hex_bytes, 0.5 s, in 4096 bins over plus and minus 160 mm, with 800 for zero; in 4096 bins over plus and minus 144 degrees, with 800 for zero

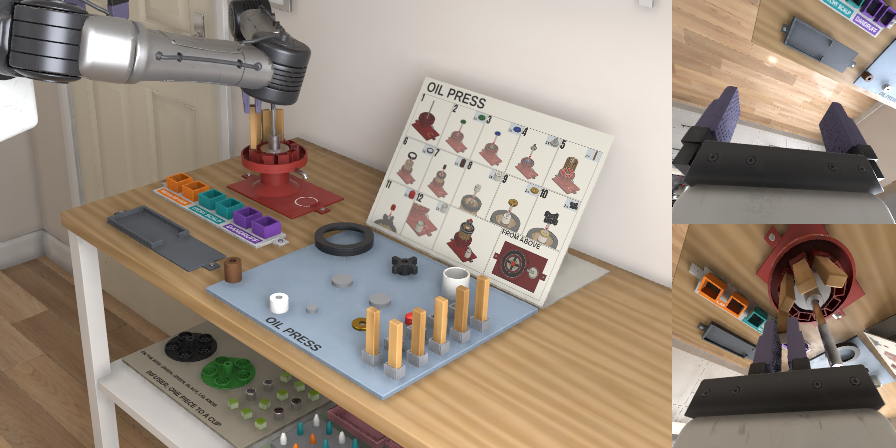R -163 651 1885, -1 100 0, 99 1 12, 11. L -421 449 1751, 0 100 0, 83 0 -56, 94. Base. Camera 837, 0 44 90, 100 -1 0

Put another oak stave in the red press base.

8047FD88B800800800FFF800800800800800800000800800800
